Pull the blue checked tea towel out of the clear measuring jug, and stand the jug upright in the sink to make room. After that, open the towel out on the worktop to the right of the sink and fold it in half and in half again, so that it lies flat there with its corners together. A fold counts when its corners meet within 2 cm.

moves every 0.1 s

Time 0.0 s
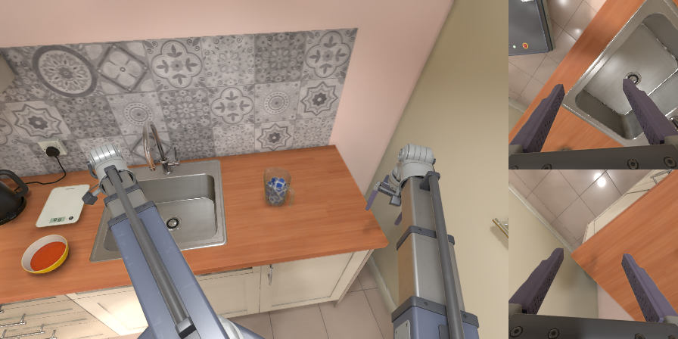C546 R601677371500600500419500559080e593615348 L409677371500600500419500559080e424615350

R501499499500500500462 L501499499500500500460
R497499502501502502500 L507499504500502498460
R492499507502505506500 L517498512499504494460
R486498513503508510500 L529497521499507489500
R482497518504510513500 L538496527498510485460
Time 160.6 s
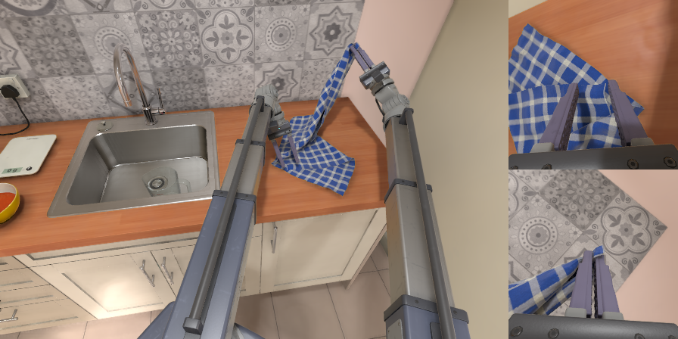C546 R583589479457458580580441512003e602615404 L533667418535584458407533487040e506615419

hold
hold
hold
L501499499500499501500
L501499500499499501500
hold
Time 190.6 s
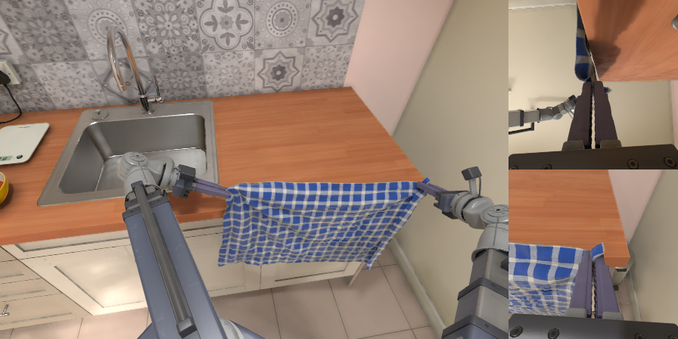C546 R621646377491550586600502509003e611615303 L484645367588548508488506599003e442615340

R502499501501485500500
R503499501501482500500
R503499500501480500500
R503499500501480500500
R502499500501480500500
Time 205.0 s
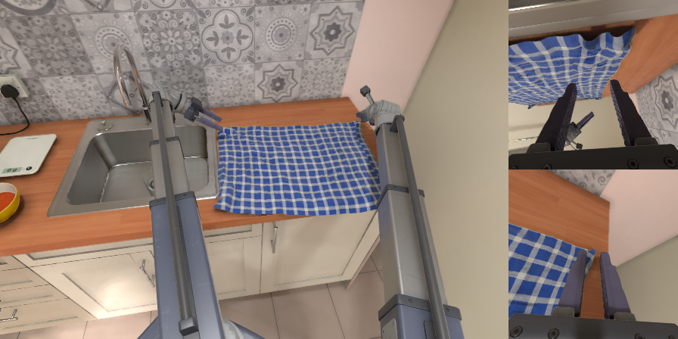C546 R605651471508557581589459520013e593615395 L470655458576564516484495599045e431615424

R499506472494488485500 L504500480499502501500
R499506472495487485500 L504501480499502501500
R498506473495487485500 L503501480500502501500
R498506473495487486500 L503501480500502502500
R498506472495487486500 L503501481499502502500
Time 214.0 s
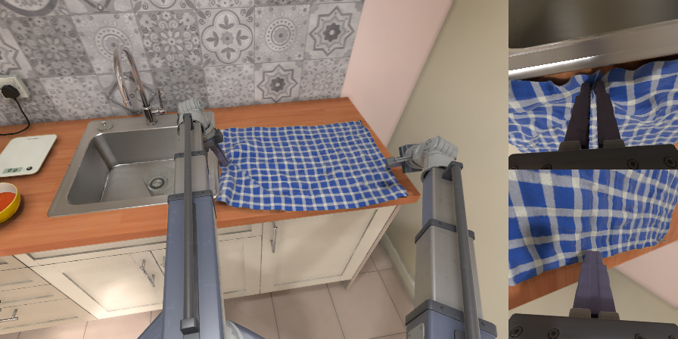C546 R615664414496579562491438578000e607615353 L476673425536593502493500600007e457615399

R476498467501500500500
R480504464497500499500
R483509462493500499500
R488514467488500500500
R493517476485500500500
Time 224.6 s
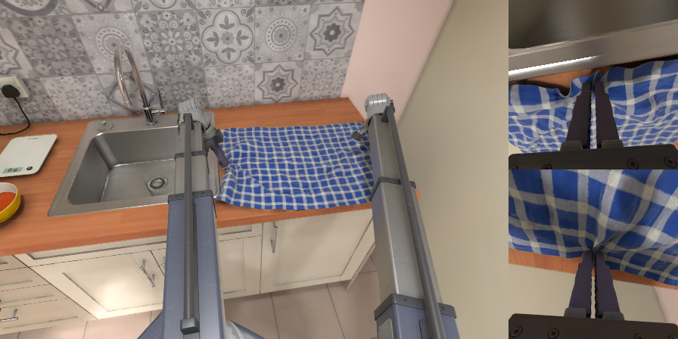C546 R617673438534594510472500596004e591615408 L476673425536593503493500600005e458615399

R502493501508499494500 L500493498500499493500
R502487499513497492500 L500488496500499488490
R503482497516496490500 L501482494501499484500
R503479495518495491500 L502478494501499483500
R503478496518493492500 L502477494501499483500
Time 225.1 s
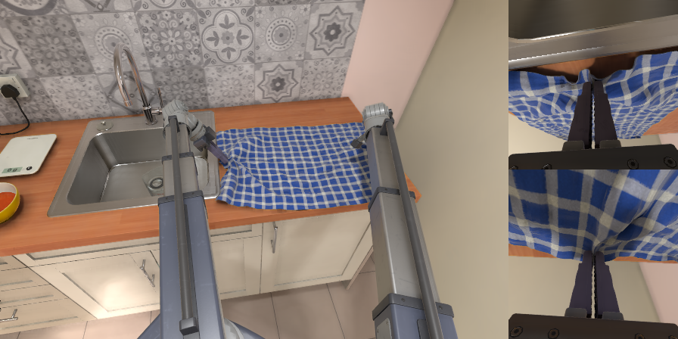C546 R619666437545583534465481592003e586615393 L476666423557582504491501600002e449615396

R504476496518492493500 L502476494501499484500
R504475496518491495500 L503475493501499484500
R503475495519491497500 L504475493502500484500
R503475494518491498500 L504474492502500485500
R503474494518491500500 L504473492501500485500
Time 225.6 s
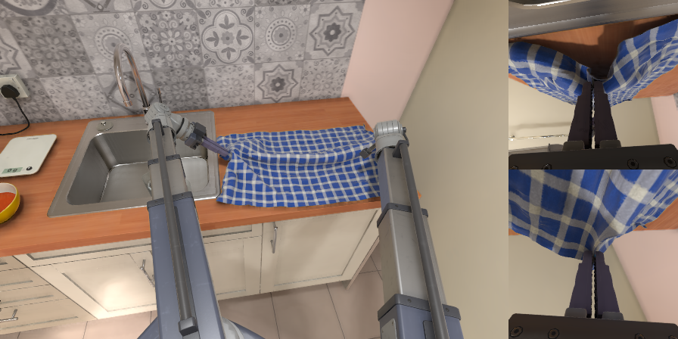C546 R620655435542564564450458575003e587615372 L478655419577564507491501600002e439615392

R504474493518490502500 L504473491501499485500
R504475492517491504500 L504475491501500487500
R504477492515492505500 L505477490501500488500
R503480493513493505500 L504480491501500490500
R504483494511494505500 L503483492501500492500
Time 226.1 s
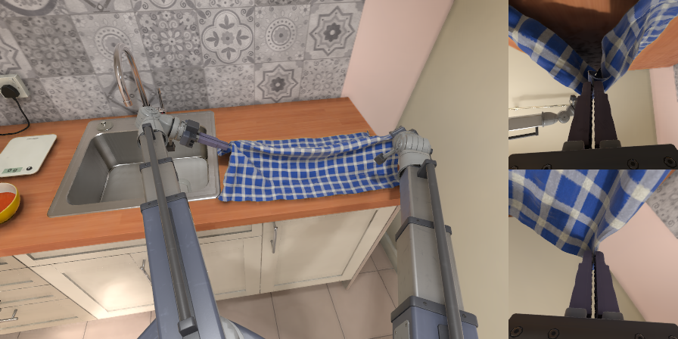C546 R621644432528547584445436554003e595615356 L479644415588546508490501600002e434615387

R503484495510495506500 L503485493501500493500
R503486495509496506500 L503486494501500493500
R502487495508496506500 L503486494501500494500
R502487495508496506500 L503487494501500494500
R502487495507496507500 L503487494501499494500
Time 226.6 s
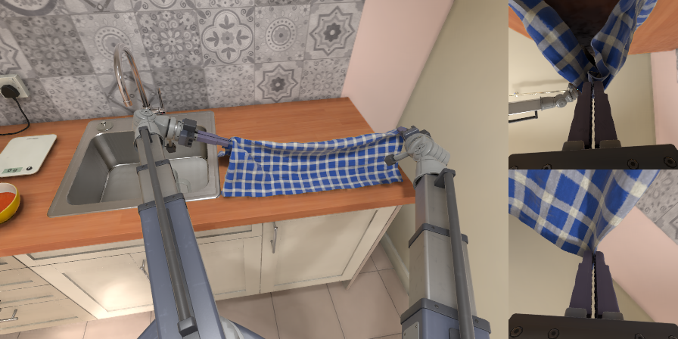C546 R622638429517537591449424540003e602615349 L481638413593536509490500600002e433615384

R502488495507496507500 L503487494500499494500
R503487495507496508500 L503487494500500494500
R502486495508495509500 L503486494501500494500
R502485494508495510500 L503485493501500493500
R503485494508495511500 L503485492501500493500
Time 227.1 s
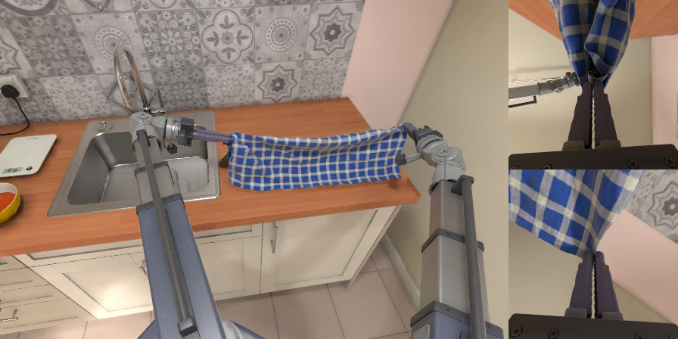C546 R623632427504527596459413526003e609615345 L482631410596526510490501599002e432615381

R502486495507496510500 L503486493501500494500
R502489496505496508500 L503488495501500495500
R501493497503498504500 L502493497500500497500
R501496498502499502500
L500498499
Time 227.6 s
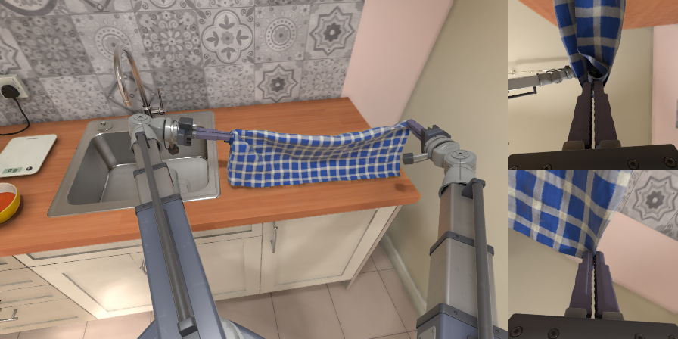C546 R624628426498521598467408519003e613615342 L483628408597521510490501599002e432615379

hold
hold
hold
hold
hold
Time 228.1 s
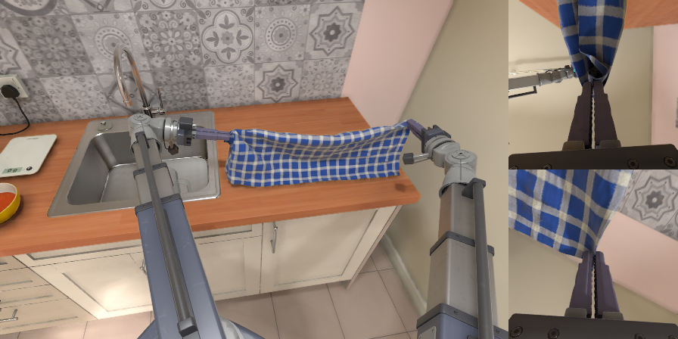C546 R624628426498521598467408519003e614615342 L483628408597521510490501599002e432615379

R507498489501501501500 L507497487500501499500
R515496478502502501500 L514496473499502498500
R525496465502503501500 L522496459499503499500
R530499458500503501500 L527498452499504500500
R534504456498503499500 L532503450498505502500
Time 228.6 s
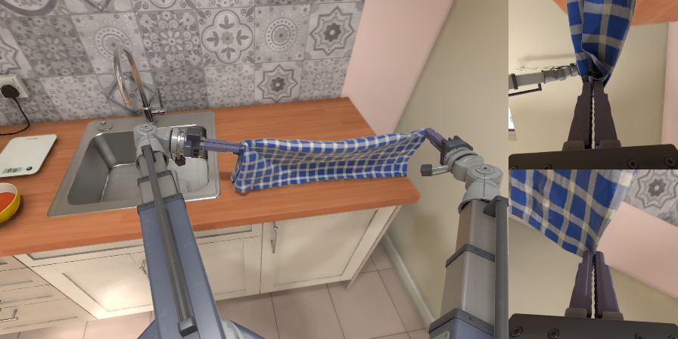C546 R634627411501520598469407520003e619615331 L492627392598520505494502600002e439615367

R535509457496503497500 L534509452498506504500
R535515458493503495500 L534515454497506507500
R534520459490504494500 L533520456497506510500
R529525462487505493500 L528525460496506512500
R523528467485505493500 L522528465495506514500
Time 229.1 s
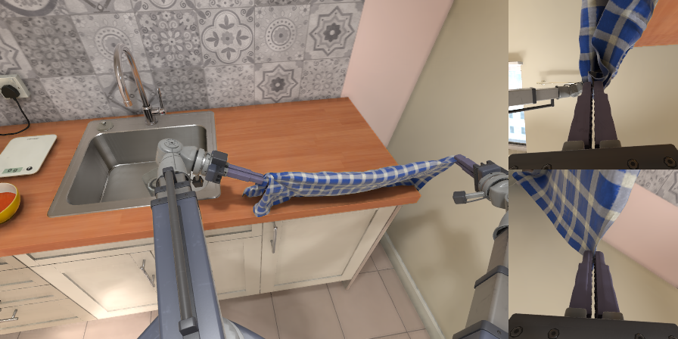C546 R650637391510535593462415537003e627615315 L508637370593535494504508600002e455615351

R516529474485505493500 L514528473495506515500
R510527480485505493500 L508527479494506515500
R505525485485506494500 L504525484494506514500
R503523487485506495500 L502523486494505514500
R501522489485505495500 L500522488495505514500
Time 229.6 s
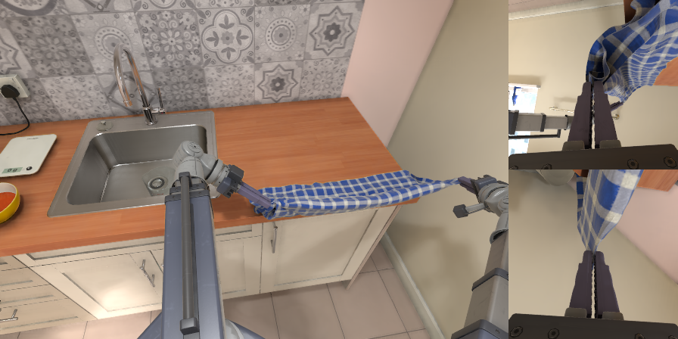C546 R654650382523556580458432560003e625615313 L511650360581556481510520598002e465615347

R500521490485505496500 L498521489495504514500
R497521491485506497500 L496520491495503515500
R494521492484507497500 L493520492495502516500
R492522493483507498500 L490521493496502517500
R490521495483507499500 L488521495497501518500
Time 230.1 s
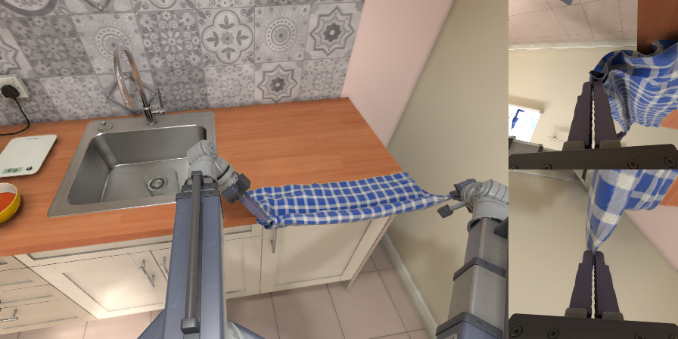C546 R652661378534574558463454580003e617615320 L508661356562574472507530595002e472615348

R491517496486506500500 L490518496497501515500
R493512497489505501500 L492512497498500512500
R497507498 L496506498
R499502499
hold
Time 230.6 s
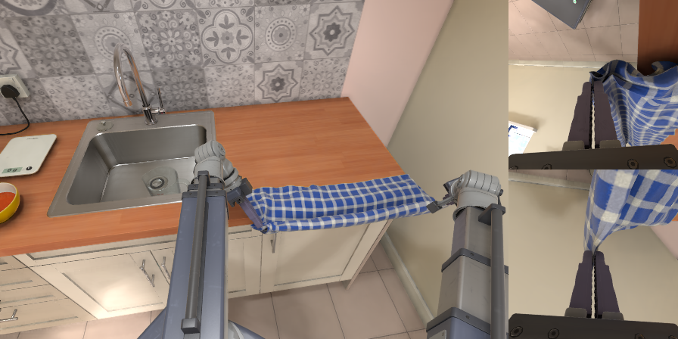C546 R649665377536581546468464588003e614615327 L505665355551581470503533594002e475615348

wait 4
R501499499
hold
hold
R500499499
hold
hold
hold
R500498500 L500497500
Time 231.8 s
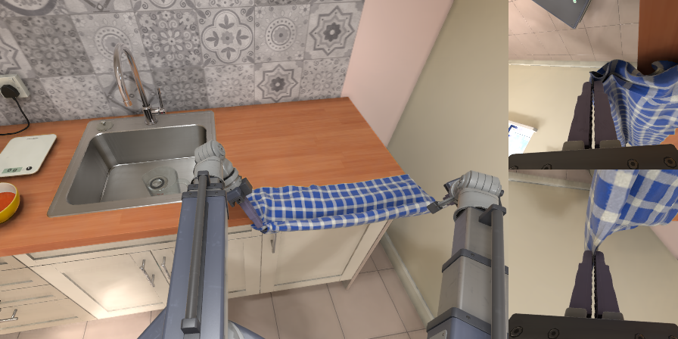C546 R649665377536581547468464588003e614615326 L505665355551581470503533594002e475615348

R500493500e500493501 L500493500e500493501
R500487500e500487501 L500487499e501487500
R501480499e500482500 L500480499500500501500e500482501
R501474499e499477499 L500474499e499477502
R500469499e497476498 L500469500e497476503
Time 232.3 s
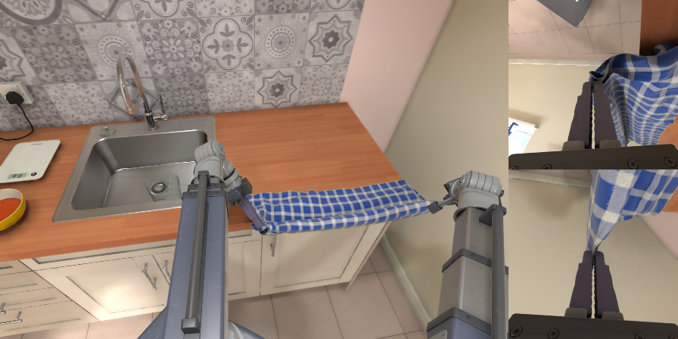C546 R649665377536580547468464587003e614616326 L505665355551580470503534594002e475616348

R500470500e497476498 L500470500e497476503
R500471500e498477499 L500471500e498477502
R500472500498500501500e499477500 L500471500e499477501
R500472499e499476500 L500471500e499476501
R500471499e499476500 L500471499e499476501
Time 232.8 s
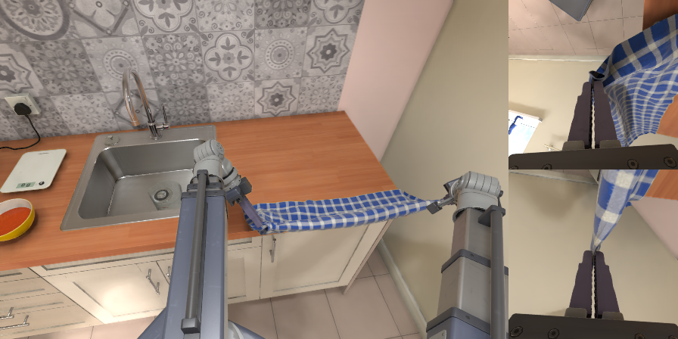C546 R649665377537580547467464587003e613615326 L505665355552580469503534594002e475615349

R500472500e500477500 L500472499e500477500
R501472500e500477500 L500472499e499477501
R501473500e500477500 L500472500e500477501
R500472499e500477499 L500472500e499477501
R500472499e499477499 L500471500e499477501
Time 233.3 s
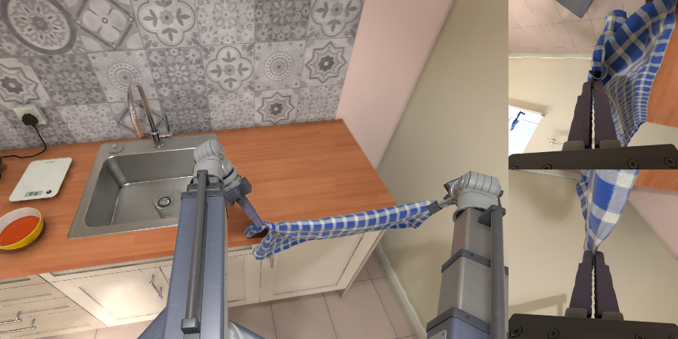C546 R649665377537580547467464587003e613616326 L505665355552580469503534594002e475616349

R500472499e500476500 L500472499e500476501
R500476500e501477502 L500475499e501477499
R500481500e502480503 L500481499e502480498
R501489500e502488502 L501489500e502488499
L501496500
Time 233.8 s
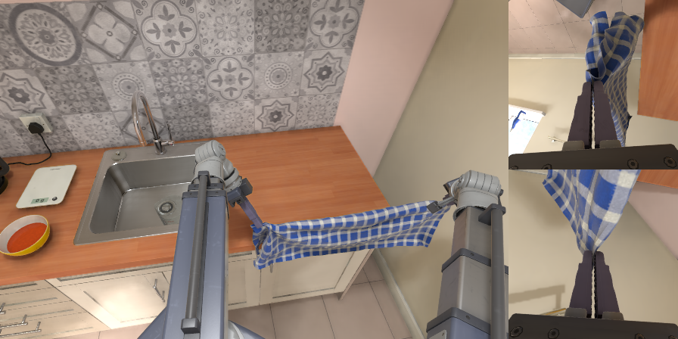C546 R649665377536581546468465588003e614615327 L505665355550581470502533594002e475615348

hold
hold
hold
hold
hold
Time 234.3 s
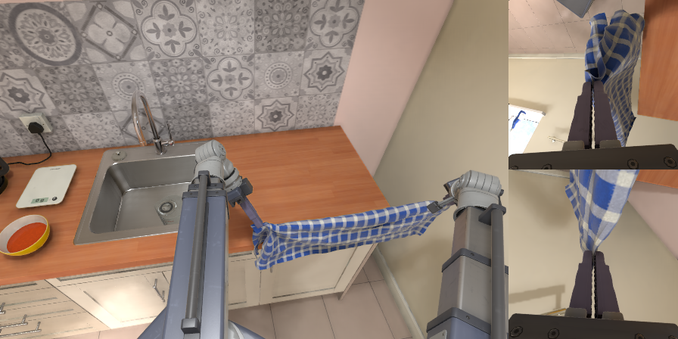C546 R649665377536581546468465588003e614615327 L505665355551581470502533594002e475615348

hold
hold
hold
hold
hold
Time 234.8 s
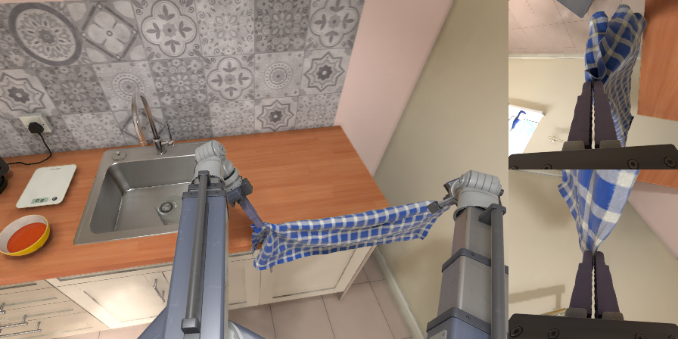C546 R649665377536581546468465588003e614615327 L505665355551581470502533594002e475615348

hold
hold
hold
hold
hold
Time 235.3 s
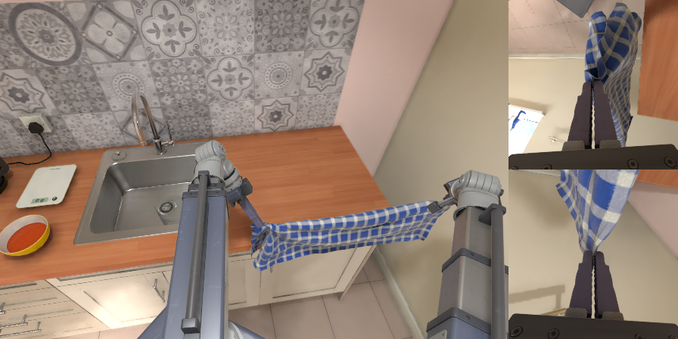C546 R649665377536581546468465588003e614615327 L505665355551581470502533594002e475615348

hold
hold
hold
hold
hold
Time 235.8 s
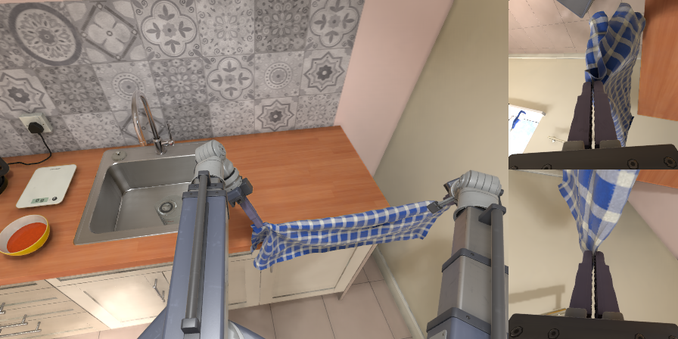C546 R649665377536581546468465588003e614615327 L505665355551581470502533594002e475615348

hold
hold
hold
hold
hold
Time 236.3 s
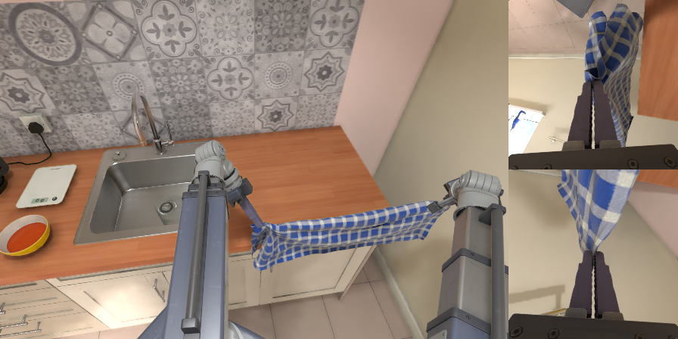C546 R649665377536581546468465588003e614615327 L505665355551581470502533594002e475615348

hold
hold
hold
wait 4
R500502500498501502500 L499502499499500504500
R499505500496502503500 L498506499497501509500
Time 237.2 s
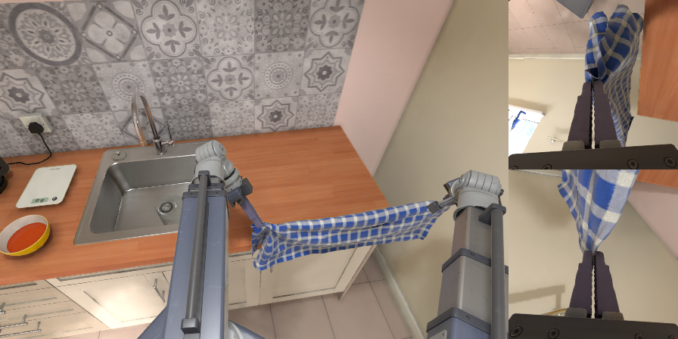C546 R649666377536582545468465588003e614615327 L505666355549582470502534594002e476615349

R499508500495502505500 L498510500497501514500
R499509500493502506500 L497512500497500517500
R499510499493502506500 L497512499498500518500
R498509499493502505500 L496510499499500519500
R497507499494502505500 L495508500500500519500
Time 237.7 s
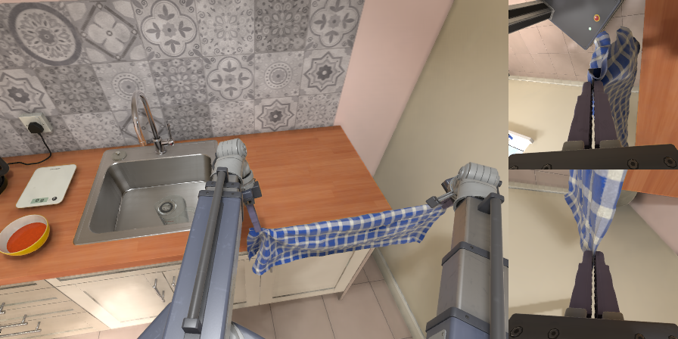C546 R649670377530588536474471592003e617615334 L504671355527590466494537593002e487615351

R496505500494502504500 L494505500500500519500
R495504500495502503500 L493503499500500519500
R495502499 L492501499500500519500
R494501499498501500500 L492499499501501519500
R494500499 L491498499502501518500
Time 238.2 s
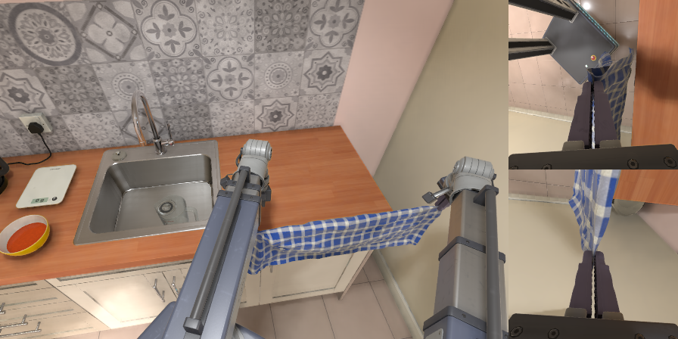C546 R646673377526593527478478595003e617615338 L500673355493594466481532593002e499615351

R494500500499500500500 L492497499503501514500
R496499500 L494497499503501510500
L497498499502501506500
hold
L499499499
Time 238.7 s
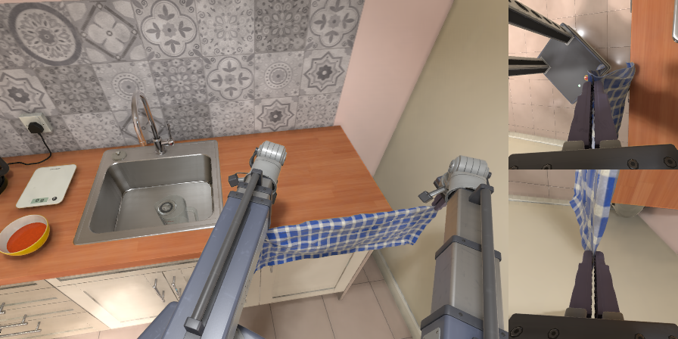C546 R644673377526593526478479595003e615615339 L498673355478593470478525594002e505615349

hold
hold
R500500499 L500500499
R500504500e499505501 L500504499e500505499
R500511500e499512501 L500511500e500512499
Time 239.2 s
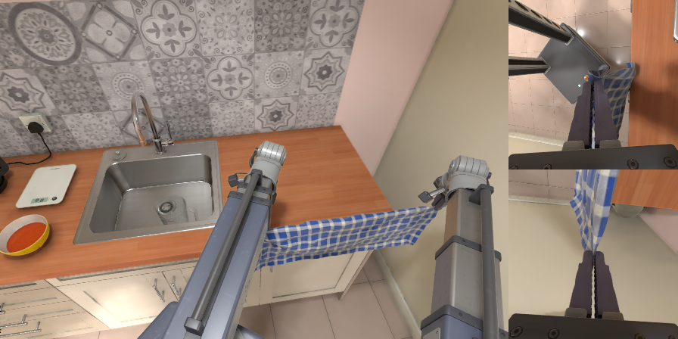C546 R644673377526593526478479595003e615615339 L498673354478593470478525594002e504615349

R500519500e500519501 L499519500e499519499
R500525499e501523502 L499525500e498523498
R501530499e502524503 L500530499e497524495
R501529499500500499500e502524503 L500529499e498524496
R501528500e501523502 L500529499e498523497
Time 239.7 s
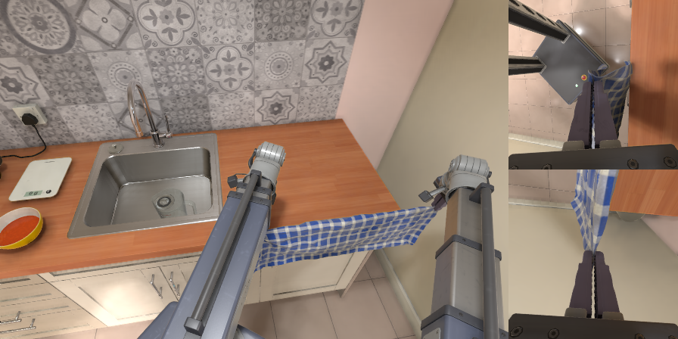C546 R644673377525593525478480596003e616615339 L498673354479593471478524594002e504615348

R500528500e500523501 L500528500e499523498
R500527500e500523501 L499527500e499523499
R500527499e500523500 L499527500e500523499
R500528499e501523500 L500528499e499523498
R501528500e501523501 L500528499e499523498
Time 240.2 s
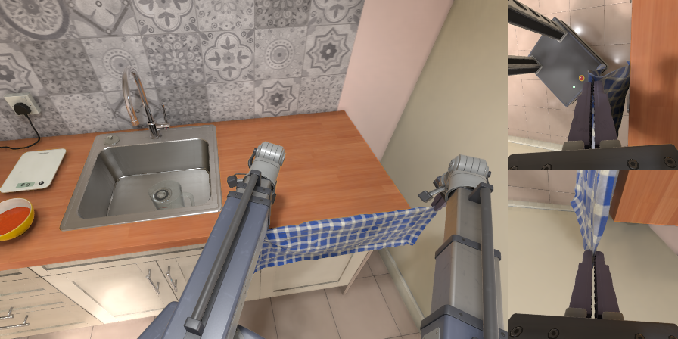C546 R644673377526593525478480596003e616615339 L498673355479593471478524594002e504615349

R501527500e501523501 L500527499e500523499
R500525500e499523499 L500525500e500523500
R500520499e497523497 L500521500e502523503
R500513499e498515498 L499513500e501515502
hold
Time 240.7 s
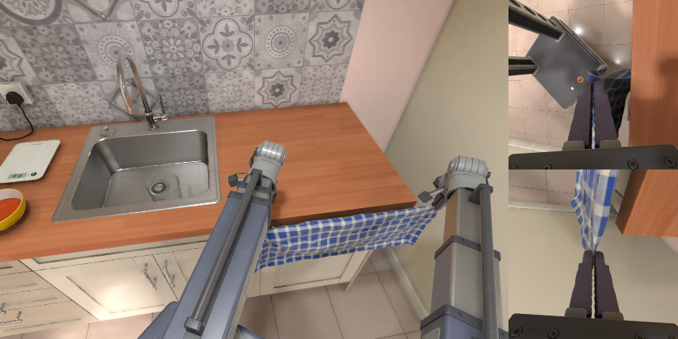C546 R644673377527593526478480595003e615615339 L498673355478593470478525594002e504615349

L499499499
hold
hold
hold
hold
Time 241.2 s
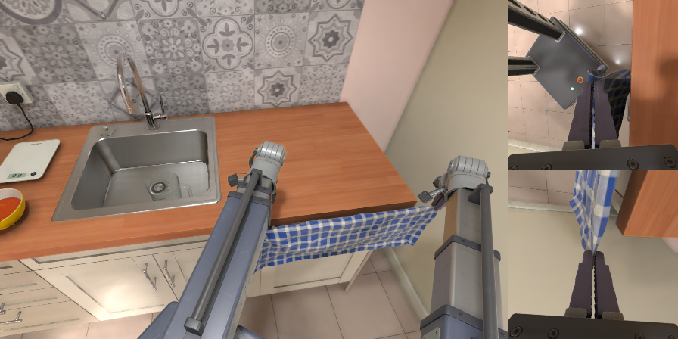C546 R644673377527593526478480595003e615615339 L498673355478593470478525594002e504615349

hold
hold
hold
hold
hold
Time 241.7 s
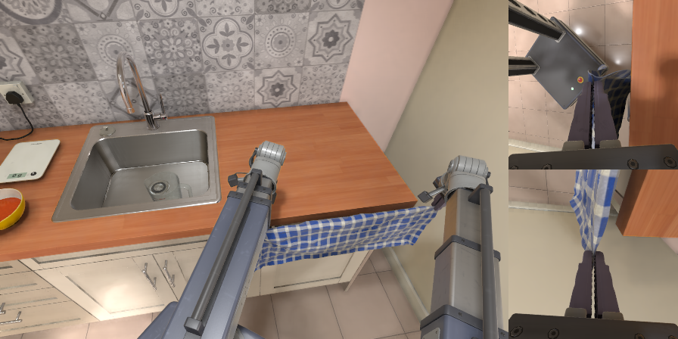C546 R644673377527593526478480595003e615615339 L498673355478593470478525594002e504615349

hold
R496499500 L496500500499499497500
R491499501499501499500 L491500500497499493500
R485499502498501498500 L487500501496499488500
R482499502498501498500 L485500503496499485500
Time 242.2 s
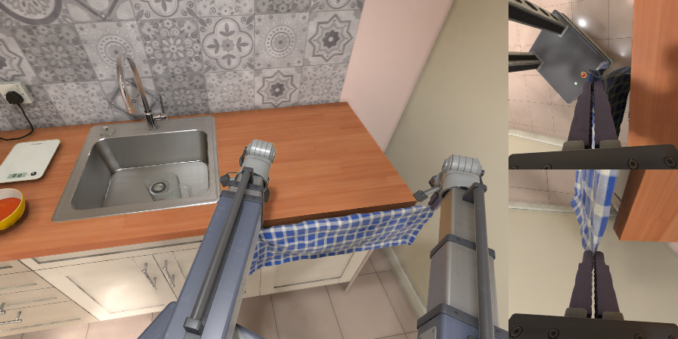C546 R640673378528593525478481596003e611615340 L495673355487593466479531593002e498615351

R481499503498501498500 L484499504497499484500
R483499504498501498500 L485498504499499484500
R487499504 L488498504500500487500
R490499503499500499500 L491498503501500490500
R495499501
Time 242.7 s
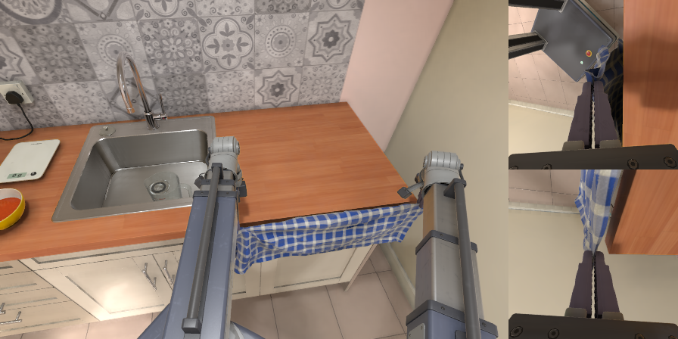C546 R633673379531593522479484596003e604615343 L488673357509593464486537592002e481615354

L499499500
hold
hold
hold
hold
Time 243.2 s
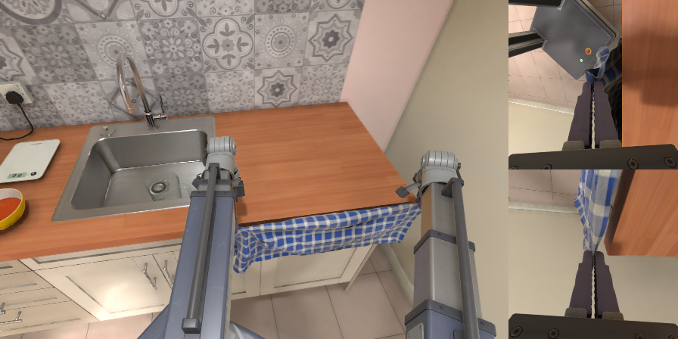C546 R632673379531593521479485597003e603615343 L488673357512593465487537592002e480615354

L500499500500500499500
hold
hold
hold
hold
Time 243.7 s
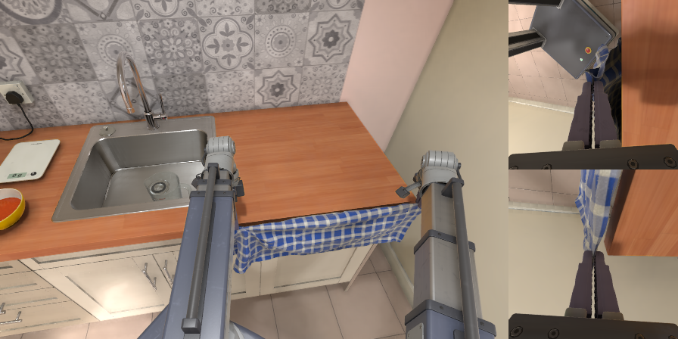C546 R632673379531593521479485597003e603615343 L488673357513593465488537592002e480615354

hold
hold
hold
hold
hold
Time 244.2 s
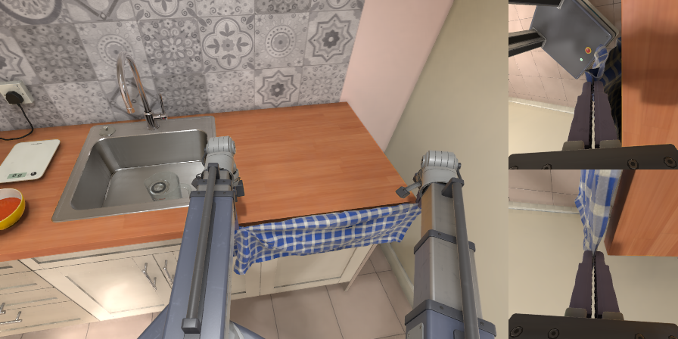C546 R632673379531593521479485597003e603615343 L488673357513593465488537592002e480615354

hold
hold
R500499500499500500500 L500500500499500505500
L500500500499500509500
R501499502499501499500 L499500502499500514500
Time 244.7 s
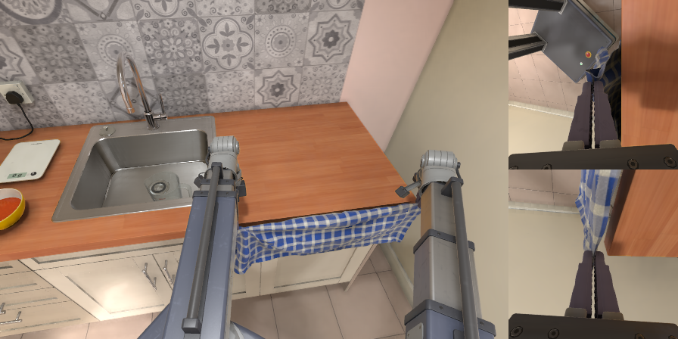C546 R632673380531593521479486597003e603615344 L488673358507593464485536592002e483615355

R501499506498501499500 L498499505500501516500
R498499519498501499500 L495499519501501516500
R496499533498501499500 L493498533502501513500
R494499545498501499500 L492499545503500509500
R493499550497501499500 L492499549504501507500
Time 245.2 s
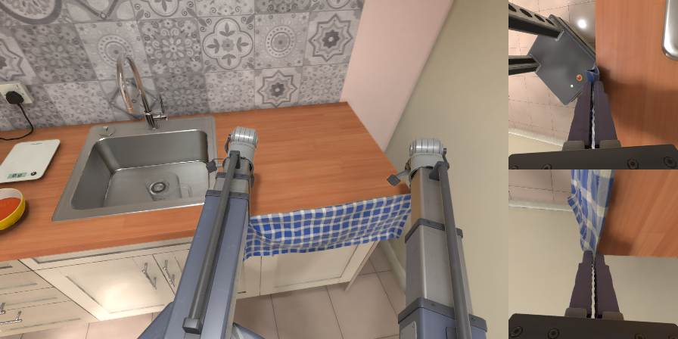C546 R631673392533593517480489597003e601615358 L485673369485593466478530593002e492615366

R493499551497501499500 L492500550504501505500
R493500549497501500500 L492500549504501505500
R494500541 L493500541504501503500
R496499529499501500500 L495499529503501502500
R498498514 L498499515
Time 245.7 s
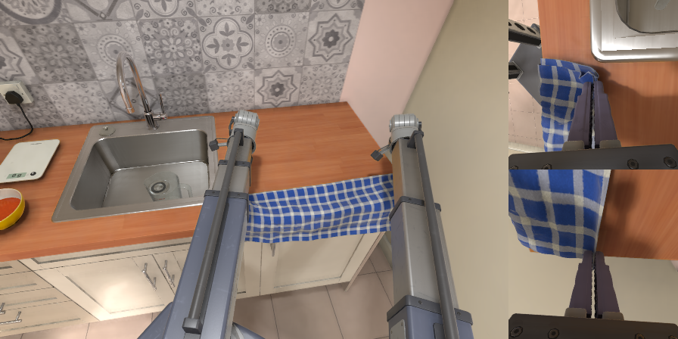C546 R627673414534593512482494598003e599615382 L482673391478593472478524595002e493615384

R500498505500500500500 L499499505501500501500
hold
hold
hold
hold
